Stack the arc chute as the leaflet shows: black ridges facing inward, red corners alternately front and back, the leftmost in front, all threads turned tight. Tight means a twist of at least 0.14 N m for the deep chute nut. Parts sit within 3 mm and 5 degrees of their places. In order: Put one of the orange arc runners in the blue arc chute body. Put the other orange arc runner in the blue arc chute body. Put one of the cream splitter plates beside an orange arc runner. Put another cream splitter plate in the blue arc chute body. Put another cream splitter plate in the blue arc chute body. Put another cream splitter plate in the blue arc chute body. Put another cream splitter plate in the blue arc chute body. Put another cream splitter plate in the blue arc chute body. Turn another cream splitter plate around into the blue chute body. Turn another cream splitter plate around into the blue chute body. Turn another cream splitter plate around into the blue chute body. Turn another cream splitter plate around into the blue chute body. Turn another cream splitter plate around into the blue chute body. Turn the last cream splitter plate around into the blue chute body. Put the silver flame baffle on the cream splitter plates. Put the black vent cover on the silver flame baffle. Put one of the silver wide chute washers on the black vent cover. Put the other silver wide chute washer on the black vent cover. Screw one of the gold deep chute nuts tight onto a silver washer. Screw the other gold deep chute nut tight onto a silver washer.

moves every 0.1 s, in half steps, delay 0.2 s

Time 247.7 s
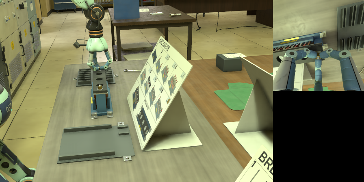C522 R456607583500600500563500577008t500487632i510506632m490505632e399482559

R498498501500614500500
R498498501502614499500
R498498501502614499500
R498498501500616500500
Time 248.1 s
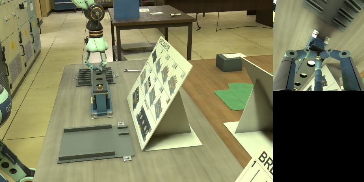C522 R456607583500600500600500502008t500487632i510506632m490506632e399482559

R499498502500616500500
R499498502502614499500
R499498502502614499500
R499498502500614500500
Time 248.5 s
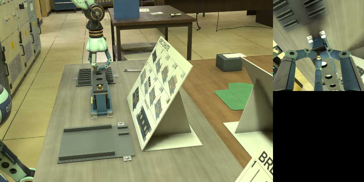C522 R456607583500600500565500424008t500488632i510507632m490506632e399482559

R499498502500614500500
R499498502500614500500
R499498502500614500500
R499498502500614500500
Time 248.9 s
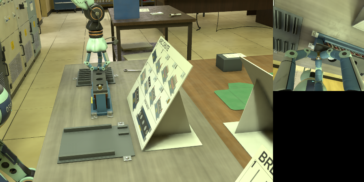C522 R456607583500600500484500401008t500488632i510507632m490506632e399482559

R501498502499604498500
R501498502499564498500t500507496i489494492
R501496502500524500500
hold
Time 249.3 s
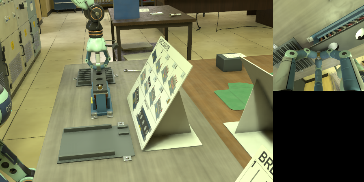C522 R455607583500600500418500443008t500488632i510507632m490506632e399482559

hold
R499498502500496500500t500505497i491495494m508496495
R500498500500492500500t500502499i497498498m503499498
R500498500500492500500t500499500i501500500m499501500
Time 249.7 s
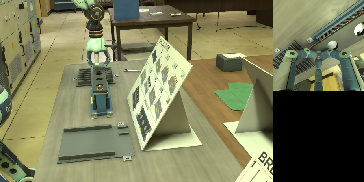C522 R455607583500600500416500446008t500488632i510507632m490506632e399482559

R499498502500486500500t500497500i503501500m497502500
R498498501500448500500t500495499i504502499m496502499
R500500500500408500500i503501499
R500500500500392500500t500498500m498501500
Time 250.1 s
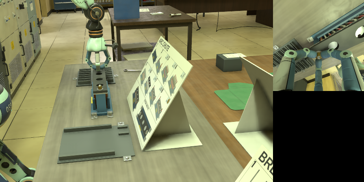C522 R455607583500600500423500436013t500485632i512508633m488507632e399482559

R500500500500388500500m499501500
R500500500500388500500m499501501
R500500500500390500500i501500500
R500500500500388500500
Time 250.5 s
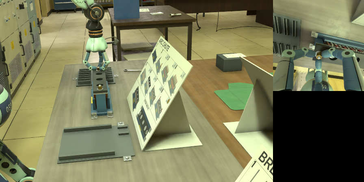C522 R455607583500600500494500400019t500482632i515509632m485509632e398482559

R500500500500388500500
R500500500500388500500
R500500500498388501500
R500500500498386501500
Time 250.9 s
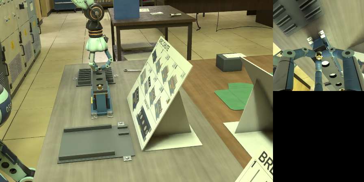C522 R455607583500600500571500429019t500482632i515509632m485509633e398482559

R500500500500388500500
R502500499500388500500
R502500499500390500500
R500500500500390500500
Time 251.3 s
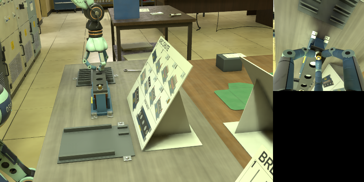C522 R455607583500600500600500508019t500482632i516509632m485509633e398482559

R500500500498390501500
R500500500498388501500
R500500500500388500500
R500500500500388500500
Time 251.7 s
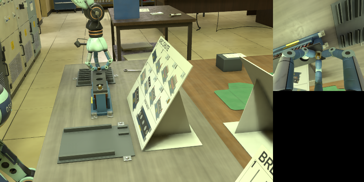C522 R456607583500600500560500580019t500482632i516509632m485509633e398482559

R500500500500390500500
R500500500498390501500
R500500500498390501500t500505500i496497500m504497500
R498500501500388500500
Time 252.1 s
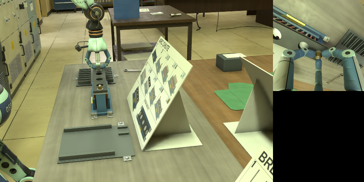C522 R456607583500600500478500598019t500482632i516509632m485509633e398482559

R500500500500394500500i496498500m505497499
R500500500500434500500t500498500i496498500m505497500
R498500501500472500500t500499500i499500500m501500500
R500500500500490500500t500506496i493495494m507496494
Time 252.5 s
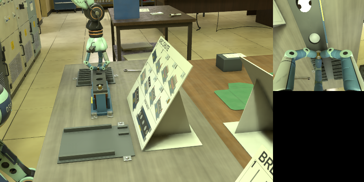C522 R456607583500600500416500554011t500486633i512507633m489506633e399482559

R500500500500502500500t500513492i486492488m514492487
R500500500500544500500t500516489i481489482m519489482
R500498500500588500500t500514490i482490484
R500498500500606500500
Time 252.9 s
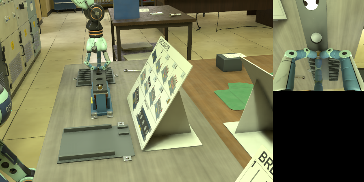C522 R455607583500600500415500553008t500487632i510506631m490505632e399482559

R500498500500610500500
R500498500500610500500
R498498501500610500500
R498498501502612499500
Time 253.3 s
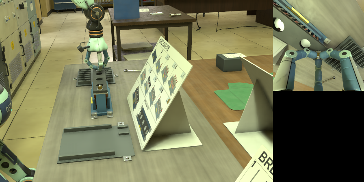C522 R456607583500600500478500598008t500487632i510506631m490505632e399482559

R498498501502612499500
R498498501500612500500
R498498501500610500500
R498498501500612500500
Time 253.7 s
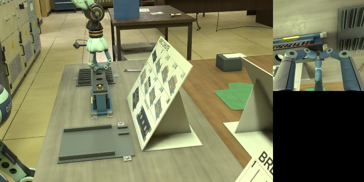C522 R456607583500600500559500581008t500488632i510506631m490506632e399482559

R498498501500610500500
R498498501500612500500
R498498501502610499500
R499498502502610499500
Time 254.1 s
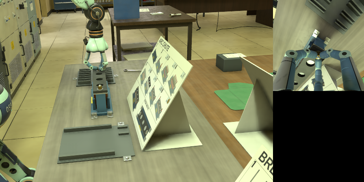C522 R456607583500600500600500509008t500488632i510506632m490506632e399482559

R499498502500610500500
R499498502500610500500
R499498502500608500500i482489484m519490484
R499498502500610500500
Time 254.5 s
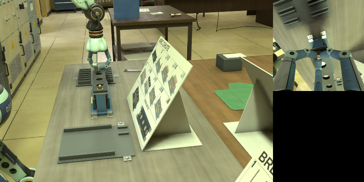C522 R456607583500600500573500431008t500488632i510507632m490506632e399483559

R499498502499612498500
R499498502499612498500
R499498502502610499500
R499498502502610499500
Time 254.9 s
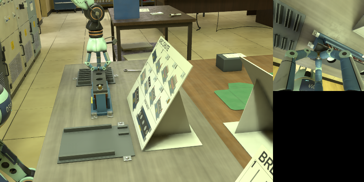C522 R455607583500600500497500400008t500488632i510507632m490506632e399482559

R501498502500604500500
R501498502500562500500
R501498502500524500500
hold
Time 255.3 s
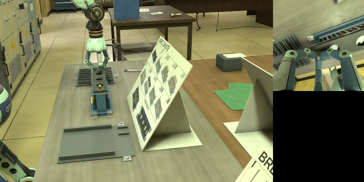C522 R455607583500600500428500430008t500488632i510507632m490506632e399482559

hold
R501498502499516498500
R501498502499530498500
R501498502500522500500
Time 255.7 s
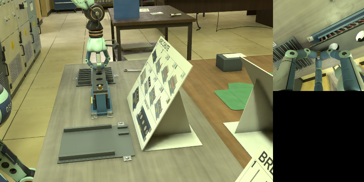C522 R455607583500600500424500435008t500488632i510507632m490506632e399483559

hold
hold
R500498500502498499500t500510492i485492488m515492488
R500498500500494500500t500504498i494497497m506497497
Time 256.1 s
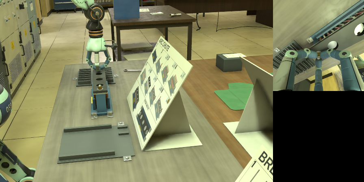C522 R455607583500600500416500446008t500488632i510507632m490506632e399482559

R501498502500492500500t500499500i501500500m499500500
R501498502500488500500t500497500i503501500m497502500
R500498500499458498500t500495499i504502499m496502499
R500500500500424500500
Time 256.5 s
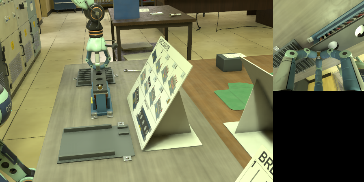C522 R455607583500600500419500442010t500487632i511508633m489507633e399482559

R498500501500412500500t500498500i502501500m497501500
R500500500500408500500t500505501i497498501m503498501
R500500500500408500500t500504501
R500502500500416500500t500504501i496497500
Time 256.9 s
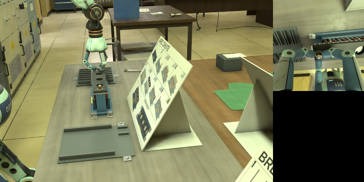C522 R455607583500600500462500408018t500483632i515509632m486508632e398482559

R500500500500444500500t500504501i500500499m500499500
R500500500500476500500t500504500i501500499m500500499
R500500500500492500500t500502498i495497497m505497497
R500500500500496500500t500507493i487492491m513493490
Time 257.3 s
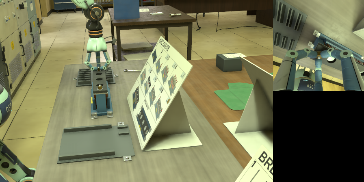C522 R455607583500600500512500401011t500488633i513508633m488507633e398482559

R499500498500496500500t500509491i484490488m516491487
Rt500509493i485491489m515492488
Ri486492490
Rt500511492i484491488m517492487
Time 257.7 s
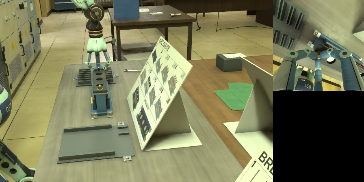C522 R455607583500600500516500401008t500489632i511506632m489505632e398482559

R500498500500504500500t500513490i481490485m520491484
R500500500500522500500t500514489i480489483m520490482
R500500500500536500500
R500500500500528500500t500512491i482491486m518491485
Rt500513490i481491485m519490484
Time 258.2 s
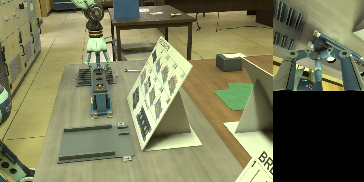C522 R455607583500600500508500400008t500489632i511506632m490505632e398482559

Rt500514489i480490483m520490482
hold
hold
hold
hold
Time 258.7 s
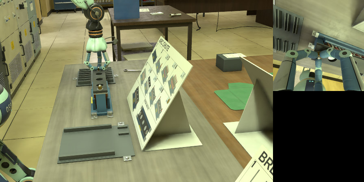C522 R455607583500600500497500400008t500489632i511506632m490506632e398482559

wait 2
R500502500500522500500
R500502500500540500500
R500500500500528500500
R500500500500510500500i479491483
hold
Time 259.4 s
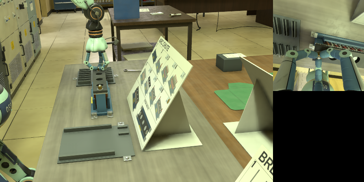C522 R455607583500600500480500402008t500489632i512506632m490506632e399482559

hold
R500502500500524500500
R500502500502542499500
R500500500502530499500
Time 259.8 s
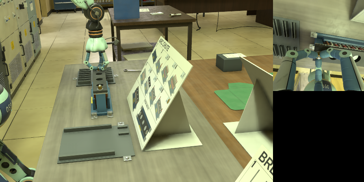C522 R455607583500600500476500403008t500489632i512506632m490506632e398482559

hold
hold
R500502500500522500500
R500502500500540500500i478492483
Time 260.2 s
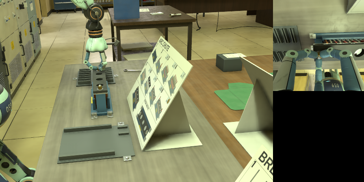C522 R455607583500600500459500409008t500489632i512506632m490506632e398482559

R500502500501530502500
hold
hold
R499502498500500500500t500511491i481495488m515490487
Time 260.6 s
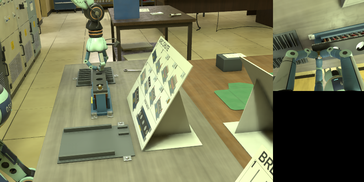C522 R455607583500600500443500418009t500489632i513505632m491508633e398482559

R499502498500496500500t500504497i493498496m505496496
R499502498500494500500t500499500i501500500m499501500
R499502498500494500500t500497500i503502500m497502500
Rt500495500i505503500m495503500
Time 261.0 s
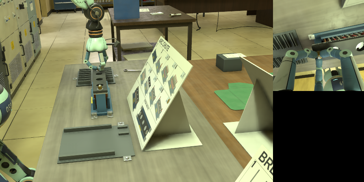C522 R455607583500600500445500416009t500488632i513505632m491507633e398482559

Rt500492500i506505500m493503500
Ri502503500
Rt500497500m497500500
R501500502500494500500t500501500i499501500
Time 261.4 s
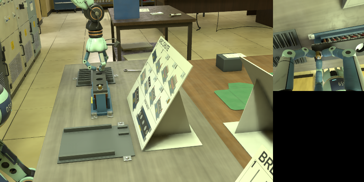C522 R455607583500600500447500415022t500481632i518508632m485510632e399482559

R501500502500462500500t500504499i497499498m503497498
R500500500500426500500t500502500i498499500m501499500
R500500500500410500500t500503499i496498498m504497498
R500500500500410500500t500499501i501501501m499500501
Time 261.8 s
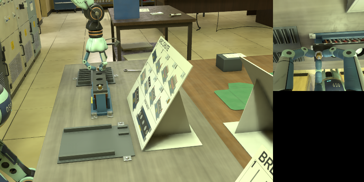C522 R455607583500600500465500406021t500482632i517509631m484509632e399482559

R500500500500408500500t500502499i497499499m503498498
R500500500500414500500t500504501i497499501m503498501
R500500500500434500500
R500500500500458500500t500504501i497498501m500500501
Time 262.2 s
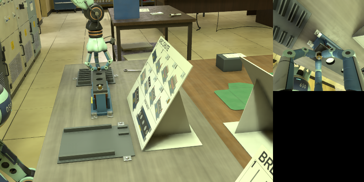C522 R455607583500600500533500406017t500483632i515508631m486508631e398482559

R500500500500476500500t500504500i497498500m498501500
R500500500500484500500t500505500i501500500
R500500500500490500500t500502498i497498498m505498498
R500500500500502500500t500507494i489493491m513493492
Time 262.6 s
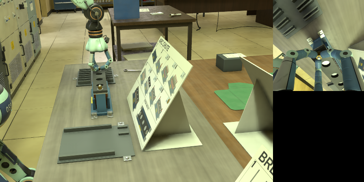C522 R455607583500600500560500420011t500488633i512507633m486507632e398482559

R501500498500546500500t500512489i482489484m519490485
R502500499500584500500t500510492i485492488m514492489
R500500500500562500500m513492490
Rt500512490i481493486m514489487
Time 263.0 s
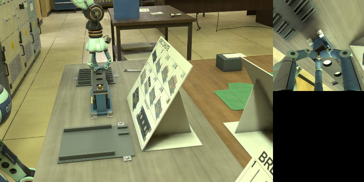C522 R455607583500600500542500409009t500489632i513505632m489507631e398482559

Rt500514489i479493484m516487485
Ri478493483
R500500500501504502500
R500500500501520502500i477493483m516486485
R500500500500534500500
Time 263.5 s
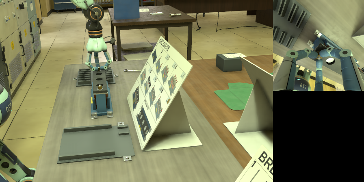C522 R455607583501600500524500403010t500489632i514504632m490508632e398482559

R500500500500526500500
Ri476495483m515484484
hold
hold
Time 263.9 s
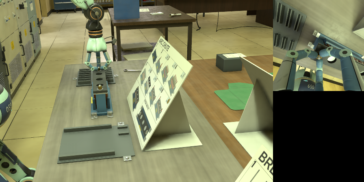C522 R455607583500600500508500400010t500489632i514503632m490509632e398482559

R499500498500520500500i476497482
R499500498500536500500
R498500499500528500500m515483483
hold
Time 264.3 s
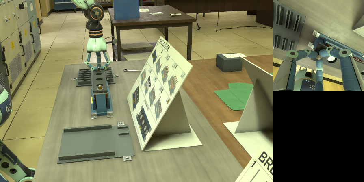C522 R456607583500600500502500400010t500489632i513502632m490509632e398482559

R498500499t501514489i475499482m515483483
hold
R498500499501508502500
R498500499501540502500t501514489i475500482m515483483
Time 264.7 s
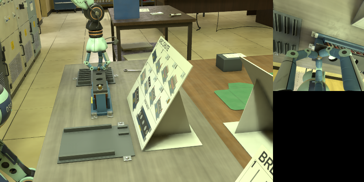C522 R456607583501600500489500401009t500489632i514502632m489508632e398482559

R498500499502570499500
R498500499502554499500t501513490i474502482
hold
hold
